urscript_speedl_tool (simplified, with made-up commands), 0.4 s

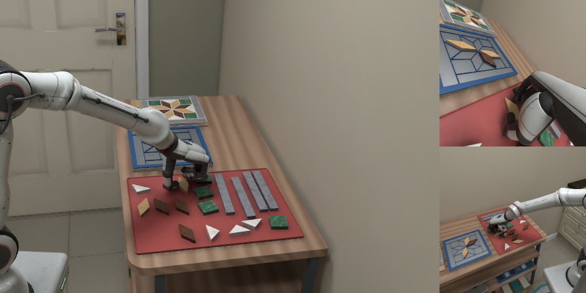R -56 883 1271, 0 100 0, 72 0 70, 17, tips 24 40 154, 24 94 157, 9 62 105, -14 57 93, -30 56 85. Base. Camera 891, 3 50 86, 100 -6 0

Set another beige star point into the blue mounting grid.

speedl(in_tool([0.000, 0.000, 0.000, 0.00, 0.00, 0.00]), a=5)
rq_move(235)
set_thumb([0.002, 0.005, 0.000])
set_index([0.004, -0.017, 0.000])
set_middle([0.000, 0.000, 0.000])
set_ring([0.000, 0.000, 0.000])
set_little([0.000, 0.000, 0.000])
set_base([0.000, 0.000, 0.000])
